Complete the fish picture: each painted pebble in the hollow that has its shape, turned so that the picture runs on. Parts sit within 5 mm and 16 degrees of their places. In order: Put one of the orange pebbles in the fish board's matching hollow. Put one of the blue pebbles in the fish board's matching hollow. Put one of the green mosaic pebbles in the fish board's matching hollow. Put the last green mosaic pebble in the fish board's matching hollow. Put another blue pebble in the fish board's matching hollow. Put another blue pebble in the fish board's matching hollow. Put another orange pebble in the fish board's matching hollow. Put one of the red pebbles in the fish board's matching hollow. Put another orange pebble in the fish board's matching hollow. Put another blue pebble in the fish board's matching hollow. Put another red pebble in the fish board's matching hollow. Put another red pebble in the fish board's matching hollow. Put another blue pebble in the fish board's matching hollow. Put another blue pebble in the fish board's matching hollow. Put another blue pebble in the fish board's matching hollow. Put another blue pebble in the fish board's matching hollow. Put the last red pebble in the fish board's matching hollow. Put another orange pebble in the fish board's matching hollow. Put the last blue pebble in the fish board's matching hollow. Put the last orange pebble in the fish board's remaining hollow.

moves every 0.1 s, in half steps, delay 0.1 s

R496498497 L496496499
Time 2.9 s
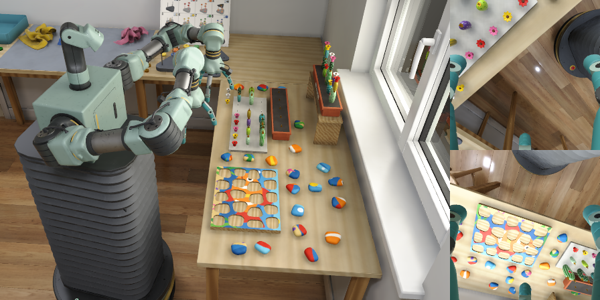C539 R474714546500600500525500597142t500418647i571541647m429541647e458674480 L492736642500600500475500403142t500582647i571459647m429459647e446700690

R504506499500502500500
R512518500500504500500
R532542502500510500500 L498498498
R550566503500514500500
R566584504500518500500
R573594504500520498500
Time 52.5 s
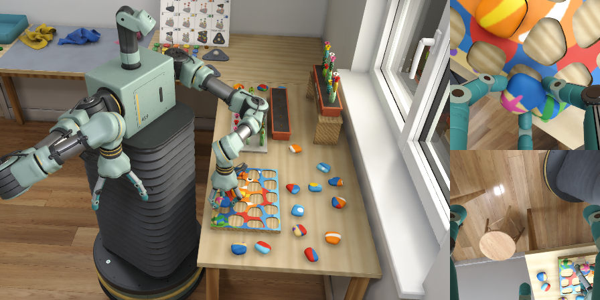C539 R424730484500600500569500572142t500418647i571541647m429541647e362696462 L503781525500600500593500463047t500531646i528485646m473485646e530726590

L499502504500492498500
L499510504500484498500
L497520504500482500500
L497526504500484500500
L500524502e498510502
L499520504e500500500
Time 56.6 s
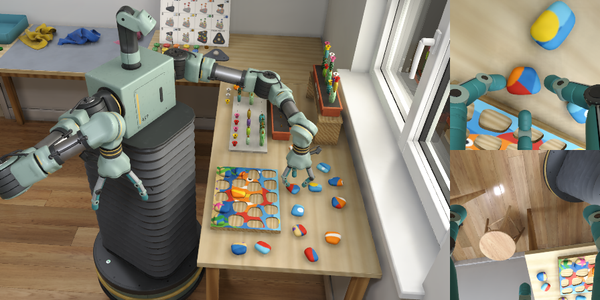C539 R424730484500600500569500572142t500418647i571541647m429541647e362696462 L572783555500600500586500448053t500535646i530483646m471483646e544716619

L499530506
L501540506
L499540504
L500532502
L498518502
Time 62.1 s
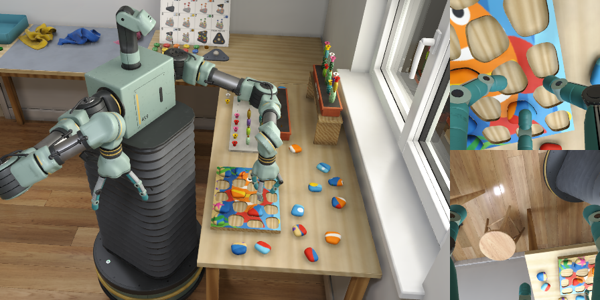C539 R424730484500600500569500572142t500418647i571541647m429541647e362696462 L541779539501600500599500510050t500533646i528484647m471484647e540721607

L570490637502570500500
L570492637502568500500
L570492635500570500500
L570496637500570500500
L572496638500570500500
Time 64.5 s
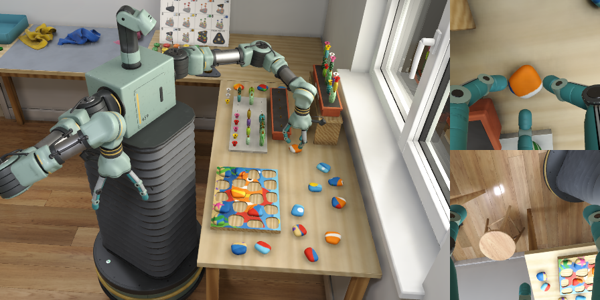C539 R424730484500600500569500572142t500418647i571541647m429541647e362696462 L582783616500600500529500404050t500533646i529483647m471484647e539709671

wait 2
L496506501500502498500t500504500i504498500m497498500
L491516502
L491530504m497498500
L493538503500502500500
L495538503
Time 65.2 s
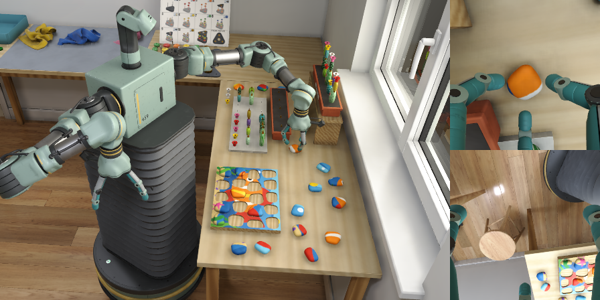C539 R424730484500600500569500572142t500418647i571541647m429541647e362696462 L581786616500600500528500404057t500537647i532482647m469482647e539710671

L498532500
L498518502
L498508500
hold
hold
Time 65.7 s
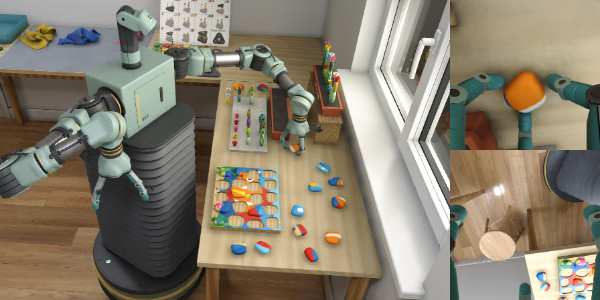C539 R424730484500600500569500572142t500418647i571541647m429541647e362696462 L580792616500600500528500404058t500537646i532481647m468482647e539713670

Lt500496500i496502500m504502500
Lt500489500i490506500m510506500
Lt500497500i495503499m505503499
Lt500493498i490506497m510506497
Lt500490496i486508494m514508494
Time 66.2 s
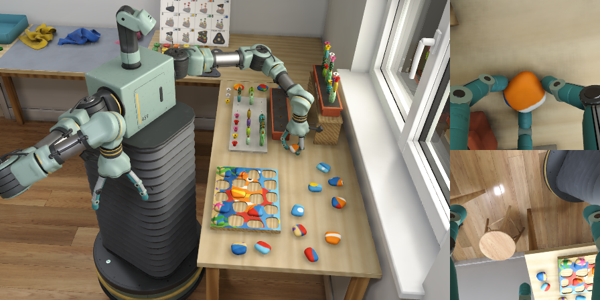C539 R424730484500600500569500572142t500418647i571541647m429541647e362696462 L580792616500600500528500404048t500532647i528484647m473484647e539713670

hold
L498494502
L498476502
L493456497500498500500
L465442469500486500500
L430440438500472500500
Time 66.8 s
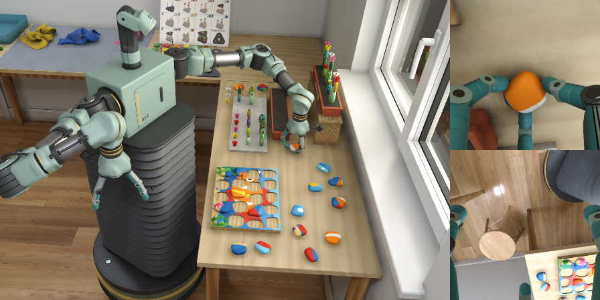C539 R424730484500600500569500572142t500418647i571541647m429541647e362696462 L580790616500600500528500404045t500530646i527485646m474485646e539712671

L399450410500460500500
L385460397500454500500
L380472392500450500500
L378480393500450500500
L378484393500448500500
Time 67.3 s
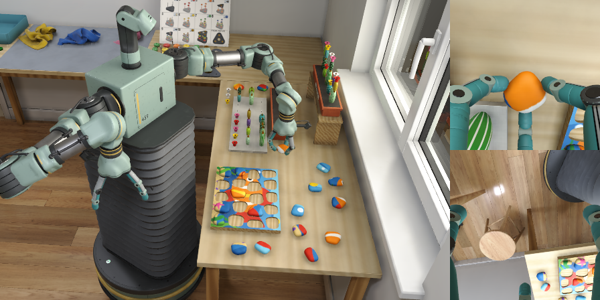C539 R424730484500600500569500572142t500418647i571541647m429541647e362696462 L562780599500600500552500415045t500530646i527485646m474485646e541710665

L378486393500448502500
L378488391498448502500
L378492393498450502500
L380498394500450500500
L387506399500452500500
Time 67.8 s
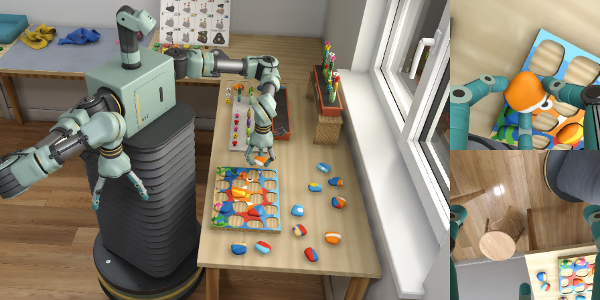C539 R424730484500600500569500572142t500418647i571541647m429541647e362696462 L536778575500600500580500439045t500530646i527485646m474485646e545715645

L407514419500462500500
L435518445498472502500
L464514473
hold
hold
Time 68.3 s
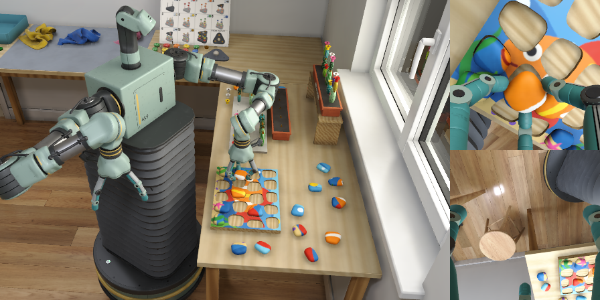C539 R424730484500600500569500572142t500418647i571541647m429541647e362696462 L518781559500600500592500462045t500530646i527485646m474485646e544722625

L500498502500500500500
hold
hold
L502504502500502500500
L501510504500504500500
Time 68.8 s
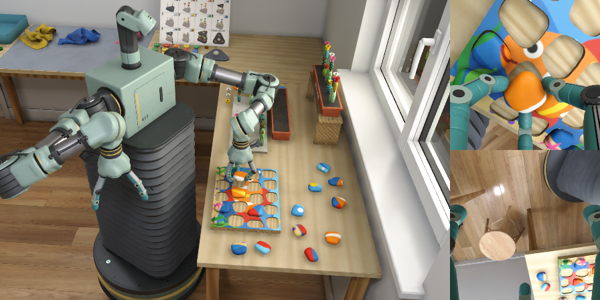C539 R424730484500600500569500572142t500418647i571541647m429541647e362696462 L518781559500600500593500463045t500530646i527485646m474485646e544722624

L503520505
L501526504
L502526502500502498500
L500520502
L500512502
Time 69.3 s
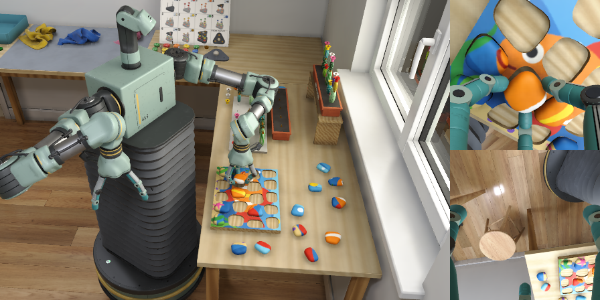C539 R424730484500600500569500572142t500418647i571541647m429541647e362696462 L518786559500600500592500461045t500530646i527485646m474485646e543724625

hold
hold
hold
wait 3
L501498504
hold
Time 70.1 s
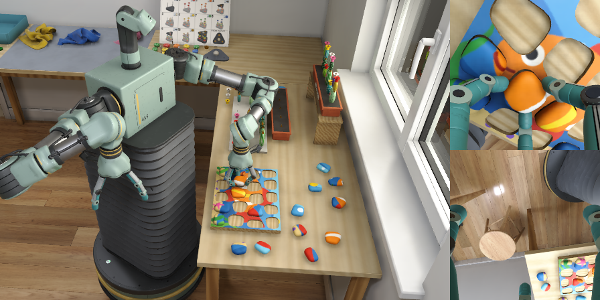C539 R424730484500600500569500572142t500418647i571541647m429541647e362696462 L518787559500600500592500460045t500530646i527485646m474485646e543725624

hold
hold
L499500504t500493498i491506497m510505497
Lt500497499i497502499m503502499
L499496504t500501500i501500500m499500500
L499480504t500502500i501499500m499499500
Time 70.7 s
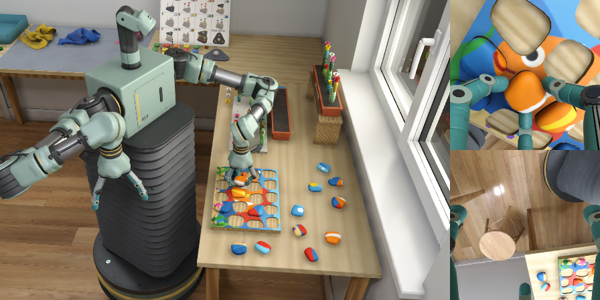C539 R424730484500600500569500572142t500418647i571541647m429541647e362696462 L519787559501600500592500460045t500531646i527485646m473485646e543725625

L500458508t500501500m499499500
L506428534
L512410567500502500500i501499500m499499500
L519408601t500501500
L525420625500504502500
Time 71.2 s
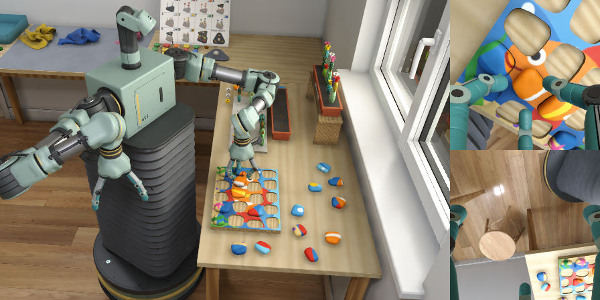C539 R424730484500600500569500572142t500418647i571541647m429541647e362696462 L520778563501600500592499460049t500532646i528484646m472484646e545719629

L527438639500504502500
L527450646500506500500
L529462648
L529468650500504500500
L531474650502504500500
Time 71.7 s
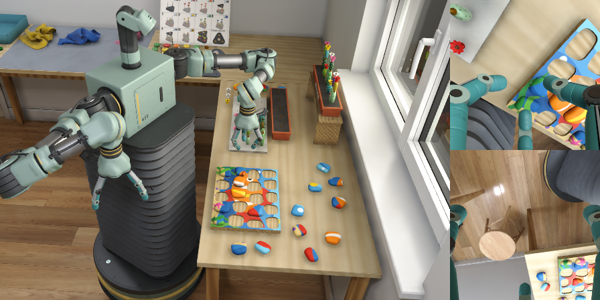C539 R424730484500600500569500572142t500418647i571541647m429541647e362696462 L525765592501600500590499457050t500533646i529484646m471484646e543709660

L530478652502506500500
L528482652
L528486652500504500500
L528490652500504500500
L530492652500504500500
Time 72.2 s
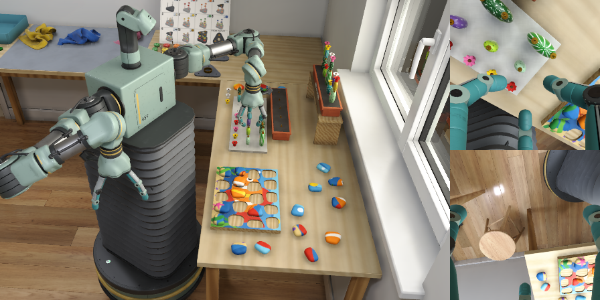C539 R424730484500600500569500572142t500418647i571541647m429541647e362696462 L532761623500600500589500454050t500533646i529484646m471484646e526705694

L530494652502506500500
L530496652
L530498652502506500500
L530498652
L528500652500506498500e408496548
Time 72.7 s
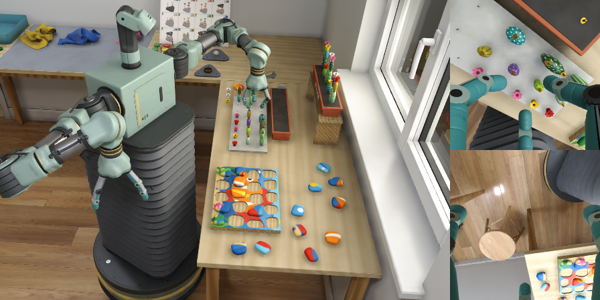C539 R424730484500600500569500572142t500418647i571541647m429541647e362696462 L538760656500600500587500451050t500533646i529484646m471484646e501703716

L528502652
L529506650500506498500
L531508650
L529512650502506500500e461488513
L529516650e476496508
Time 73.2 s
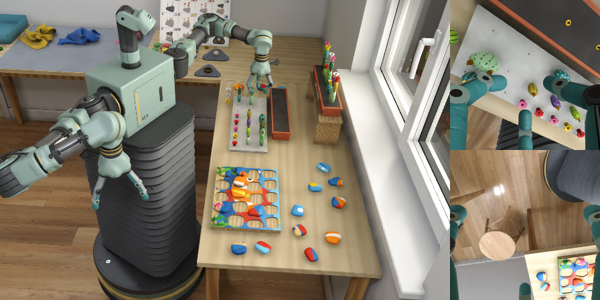C539 R424730484500600500569500572142t500418647i571541647m429541647e362696462 L545761688500600499586500448050t500533646i529484646m471484646e484701723

L529522650502506498500
L529528648
L527538646502506498500
L528546644e528510491
L526562633502504500500e543522486
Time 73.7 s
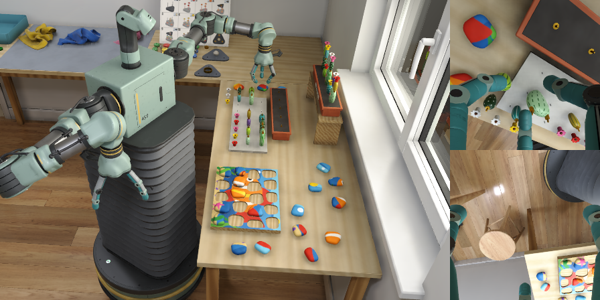C539 R424730484500600500569500572142t500418647i571541647m429541647e362696462 L551767719500600499584500446050t500533646i529484646m471484646e481700724

L522574618500504498500e552530483
Re504502499 L515572584e546528482
L509560551502502498500e536522484
L504534521
L501516506
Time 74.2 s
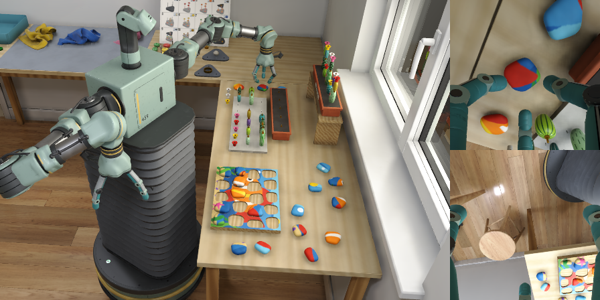C539 R424730484500600500569500572142t500418647i571541647m429541647e362696461 L556781742500600499582500443050t500533646i529484646m471484646e490705721

L498502502
hold
hold
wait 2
L496496497
L497496495
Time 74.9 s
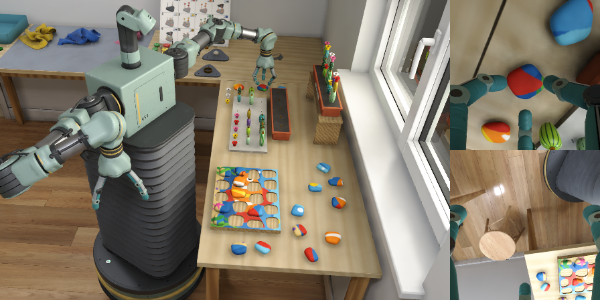C539 R424730484500600500569500572142t500418647i571541647m429541647e362696461 L556783743500600500582500443050t500533646i529484646m471484646e492706721

L497496495
hold
hold
hold
L496504501t500507500i506496500m493496500
L493514503
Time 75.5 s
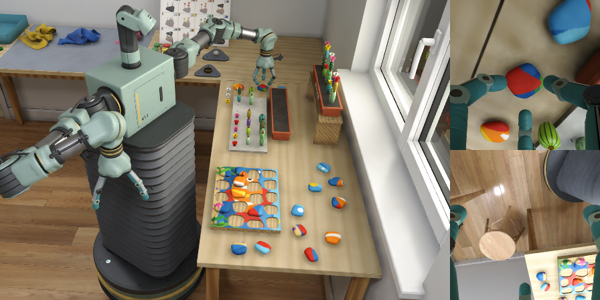C539 R424730484500600500569500572142t500418647i571541647m429541647e362696461 L556783742500600500582500443050t500533646i529484646m471484646e491706721

L495528503
L496538501500502500500
L498538500
L498530500
L498516500
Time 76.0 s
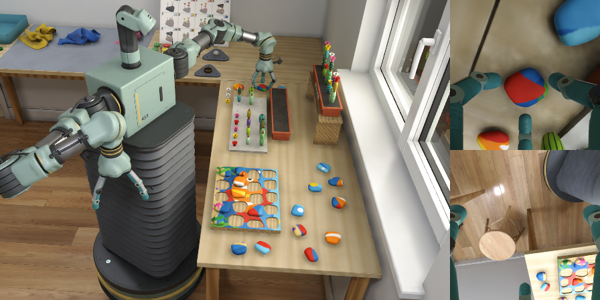C539 R424730484500600500569500572142t500418647i571541647m429541647e362696461 L555790742500600500582500443065t500540646i535480646m465480646e493707720

hold
hold
hold
Lt500497500i497502500m503501500
Lt500489500i490506500m510505500
hold
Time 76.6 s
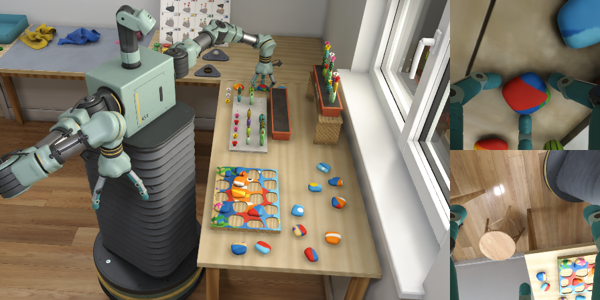C539 R424730484500600500569500572142t500418647i571541647m429541647e362696461 L555792742500600500582500443064t500540646i535480646m465480646e494708719

Lt500498500i497502500m503502500
Lt500496498i493505497m507505497
Lt500491496i487508495m513508495
L498494500
L498476500t500490497
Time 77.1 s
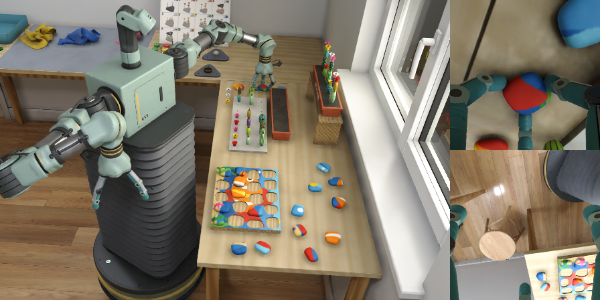C539 R424730484500600500569500572142t500418647i571541647m429541647e362696461 L555792742500600500582500443052t500534646i529484646m470483646e494708719

L497454495
L496420477500502500500
L497394453500506500500e461476515
L496390416500512500500
L496406383500516498500
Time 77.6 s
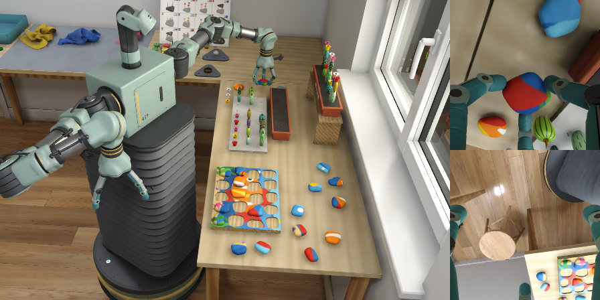C539 R424730484500600500569500572142t500418647i571541647m429541647e362696461 L555779738500600500581500441052t500534646i529483646m470483646e490705721

L492428360500520500500
L492444348500520500500
L489456343500520500500e511494496
L487464341498522500500e522502492
L485470341498522500500e535508486
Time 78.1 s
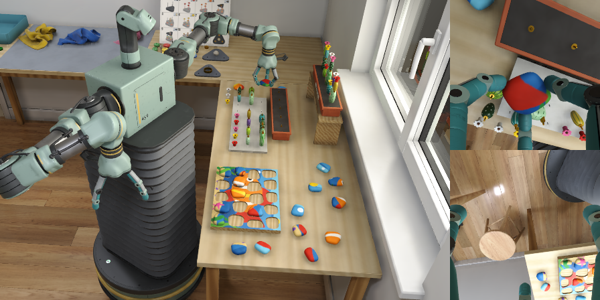C539 R424730484500600500569500572142t500418647i571541647m429541647e362696461 L554766708500600501572500430052t500534646i529483646m470483646e485700723

L483472340498522502500e548508481
L483478340500522502500
L482480338498522502500
L480484339498522500500
L478486339498522500500
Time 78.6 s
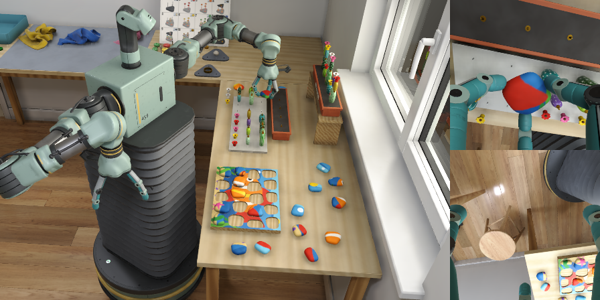C539 R424730484500600500569500572142t500418647i571541647m429541647e362696461 L552761674500600500559500420052t500534646i529483646m470483646e495702719

L477488341500524500500
L475490341500524500500
L473492340500522500500
L471494340498522500500
L471494340498522500500e605510386
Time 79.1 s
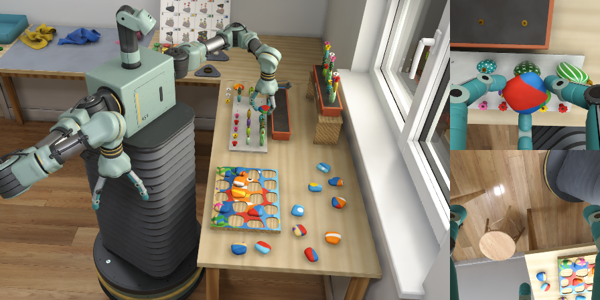C539 R424730484500600500569500572142t500418647i571541647m429541647e362696461 L547760640500600501545500411052t500534646i529483646m470483646e515705705

L469496341498522502500
L467494341500522500500
L465496343500522500500
L465498343500524500500
L465500343498524500500
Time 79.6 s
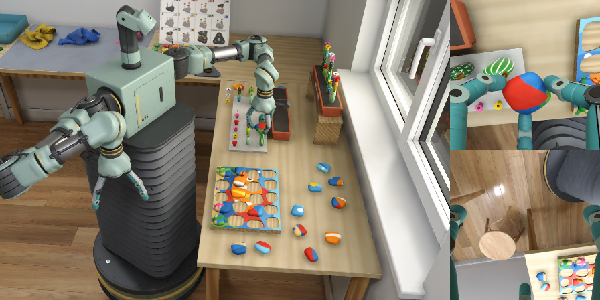C539 R424730484500600500569500572142t500418647i571541647m429541647e362696461 L541759606500600501530501405052t500534646i529483646m470483646e536707679

L462502344498522500500
L460504344498522500500
L458506345498522500500
L456508345498522500500
L456512347498522500500
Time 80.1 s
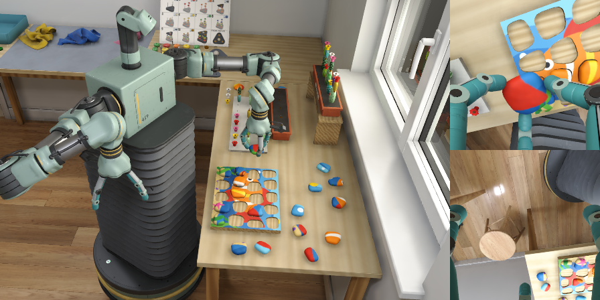C539 R424730484500600500569500572142t500418647i571541647m429541647e362696461 L533761572500600500514500401052t500534646i529483646m470483646e546708644

L454516347500522500500
L453520349500522500500
L451524350498522500500e460516348
L452532355498522500500e448524354
L452540357498522500500
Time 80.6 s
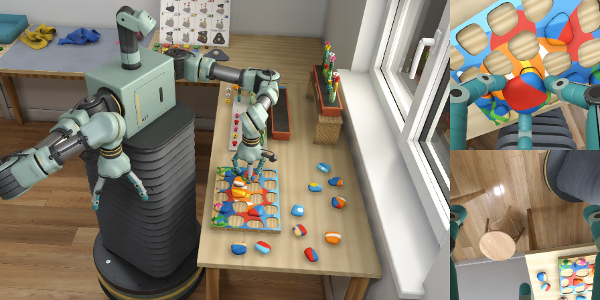C539 R424730484500600500569500572142t500418647i571541647m429541647e362696462 L524765539500600501497501400052t500534646i529483646m470483646e542709610

L453552363498520500500
L456564376498518500500
L466566410498514500500
L479558447
L492536478
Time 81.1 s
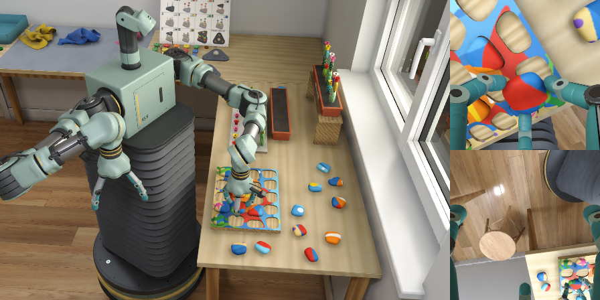C539 R424730484500600500569500572142t500418647i571541647m429541647e362696461 L515778513500600501484501401052t500534646i529483646m470483646e528715583

L497518495
L500502502
hold
hold
hold
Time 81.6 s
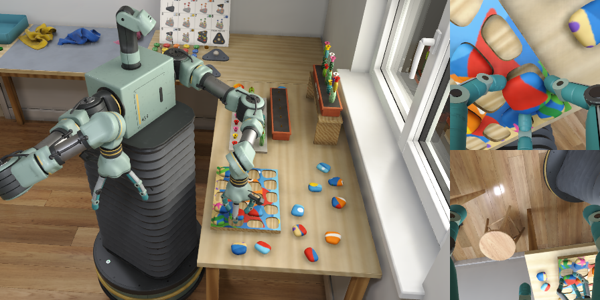C539 R424730484500600500569500572142t500418647i571541647m429541647e362696461 L514781511500600500483500401052t500534646i529483646m470483646e526719581

hold
L501496506
hold
L501496506
hold
hold
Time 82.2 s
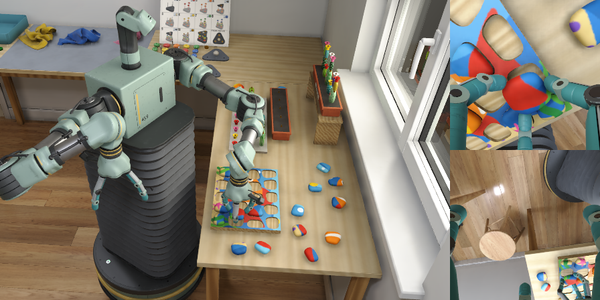C539 R424730484500600500569500572142t500418647i571541647m429541647e362696461 L515781511500600500483500401052t500534646i529483646m470483646e526718581

L500502502500502500500
L498510502
L498520502
L498524502
L498524502
L497518504
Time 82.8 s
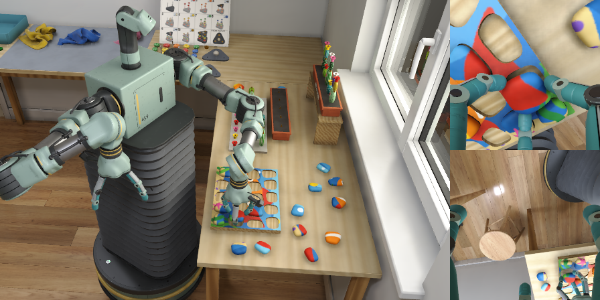C539 R424730484500600500569500572142t500418647i571541647m429541647e362696461 L514784511500600500483500402052t500534646i529483646m470483646e525720581

L497510504
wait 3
L500498502t500493498i490505497m509506497
Lt500498499i497502499m503502499
Lt500501500i501500500m499500500
Lt500502500i502499500m499499500
